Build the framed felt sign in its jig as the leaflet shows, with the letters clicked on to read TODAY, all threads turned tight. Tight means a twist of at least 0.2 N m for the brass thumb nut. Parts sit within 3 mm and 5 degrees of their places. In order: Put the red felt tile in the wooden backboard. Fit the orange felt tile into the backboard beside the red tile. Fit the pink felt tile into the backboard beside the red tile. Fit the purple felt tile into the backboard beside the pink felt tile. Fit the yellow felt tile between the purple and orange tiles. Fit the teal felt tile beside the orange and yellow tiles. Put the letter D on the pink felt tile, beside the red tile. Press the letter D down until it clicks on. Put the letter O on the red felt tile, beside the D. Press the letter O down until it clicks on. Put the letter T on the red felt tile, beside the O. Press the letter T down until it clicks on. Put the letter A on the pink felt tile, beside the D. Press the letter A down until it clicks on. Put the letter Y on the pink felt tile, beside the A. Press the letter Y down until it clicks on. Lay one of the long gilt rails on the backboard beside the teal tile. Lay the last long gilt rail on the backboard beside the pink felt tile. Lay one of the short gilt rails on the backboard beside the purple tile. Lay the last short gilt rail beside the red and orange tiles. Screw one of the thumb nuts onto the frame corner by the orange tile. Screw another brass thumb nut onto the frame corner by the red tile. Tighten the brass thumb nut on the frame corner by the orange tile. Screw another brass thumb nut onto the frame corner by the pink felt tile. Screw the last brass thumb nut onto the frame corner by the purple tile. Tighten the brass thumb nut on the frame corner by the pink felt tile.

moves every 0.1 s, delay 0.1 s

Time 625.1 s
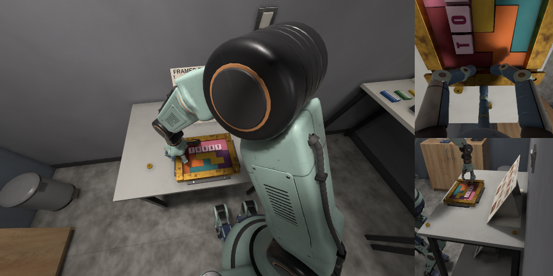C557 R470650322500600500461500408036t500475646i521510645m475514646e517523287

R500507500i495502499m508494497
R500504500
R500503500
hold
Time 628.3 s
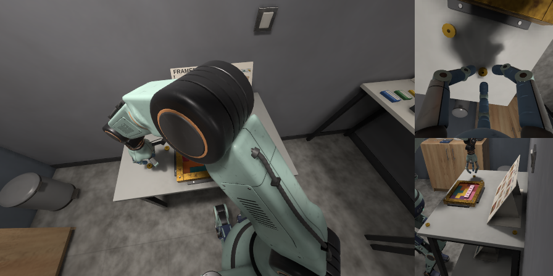C557 R436646315501600500485500401035t500475646i522513646m478513646e499532284

R495510499
R499503500
hold
hold
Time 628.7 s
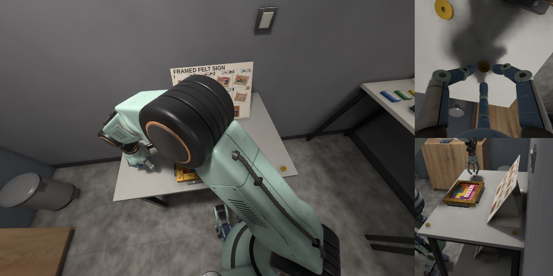C557 R431650314500600500488500401037t500473646i523513647m477513646e496536284

R501505500
R501510499
R500513499
R500513500
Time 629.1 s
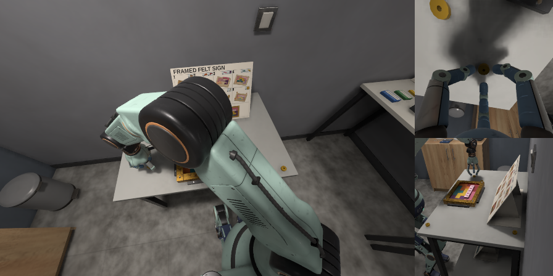C557 R432653314500600500488500401037t500473646i523513647m477513646e495537285

R500513500
R500511500
R500506500
hold
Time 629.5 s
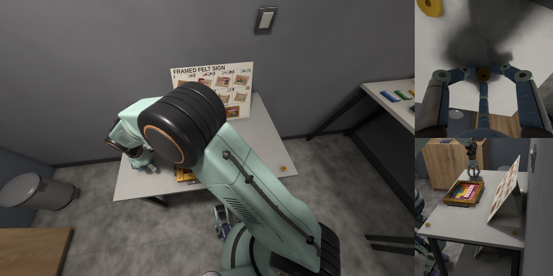C557 R432658314500600500488500401037t500473646i523513647m477513646e493540286

hold
Rt500505500i494497499m505497500
Rt500511500i490494499m510494500
Rt500509500i493496500m508496500
Rt500503499i495497498m505498498
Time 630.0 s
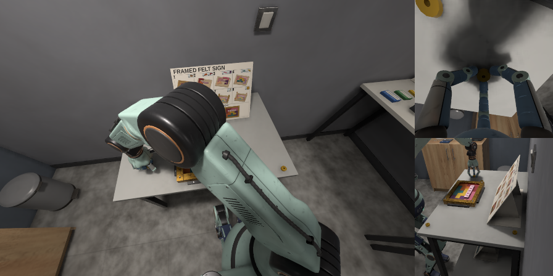C557 R432658314500600500488500401023t500481647i517510647m483510647e493540286

Rt500504497i492495495m508496495
Rm507496496
R500498500t500505498i493497497m506496497
R500490500
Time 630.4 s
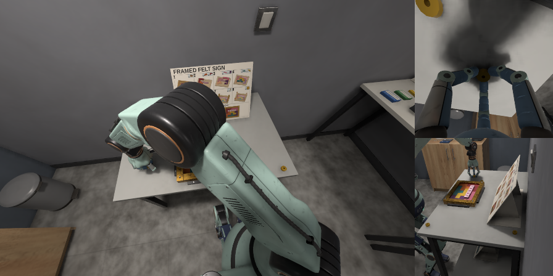C557 R432658314500600500488500401022t500480646i516508646m484509646e493540286

R501480500500498500500
R506466498500491500500
R513457494500483500500
R528458488500474500500
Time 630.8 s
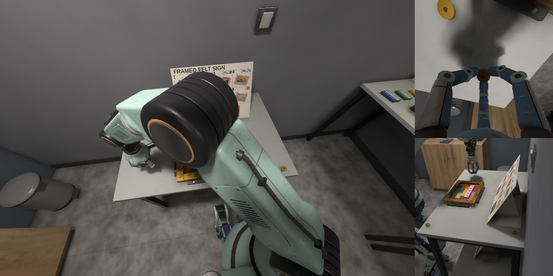C557 R434647313500600500497500400022t500481646i516509646m484509646e497535284

R542465483500466499500
R551480480500463499500
R555493479500462499500
R554502479500464499500
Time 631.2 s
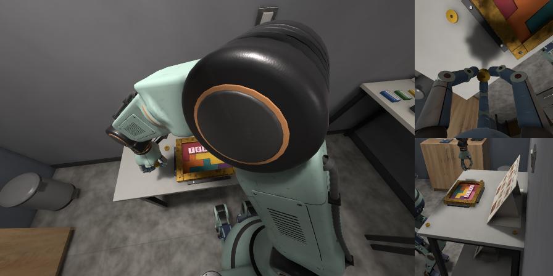C557 R452635305499600500547501411022t500481646i516509646m484509646e513519277

R549506481500467499500
R536511486500476499500
R520514492500487499500
R509512497500494499500
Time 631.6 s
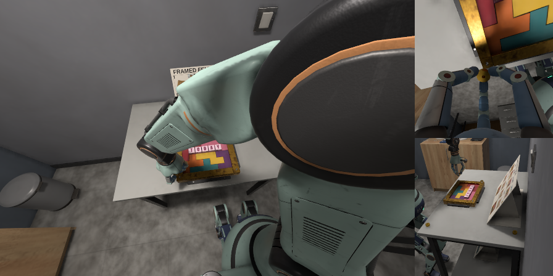C557 R470638298500600500579501438022t500481646i516509646m484509646e524512273

R503507500
R500503500t500505498i493496497m505496498
R499502500
hold
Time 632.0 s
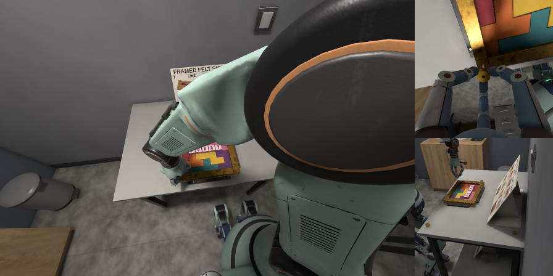C557 R472641298500600500581500441022t500481646i516509646m483509646e524513273

hold
hold
R500504501
R500509502
R500512501
